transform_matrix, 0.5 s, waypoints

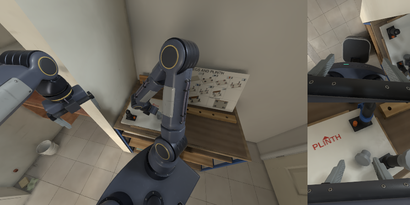R 287 -352 113, -14 -50 -86, -97 -9 21, 64. L 377 -15 366, 0 0 -100, 0 -100 0, 110. Base. Head -46 52. Camera 23 -56 727, 42 -45 -79, -73 -69 0
right matrix: 0.186 -0.973 -0.137 0.287 -0.861 -0.094 -0.500 -0.352 0.473 0.211 -0.855 0.113; gripper: 0.064
left matrix: 1.000 0.000 -0.002 0.377 0.000 -1.000 0.002 -0.015 -0.002 -0.002 -1.000 0.366; gripper: 0.110
base: 0.000 0.000 0.000
head: -0.811 0.909

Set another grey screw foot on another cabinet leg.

right matrix: -0.383 -0.803 -0.457 0.274 -0.531 0.596 -0.602 -0.359 0.756 0.012 -0.655 0.108
left matrix: 1.000 0.000 -0.001 0.378 0.000 -1.000 0.001 -0.014 -0.001 -0.001 -1.000 0.366
head: -0.810 0.908
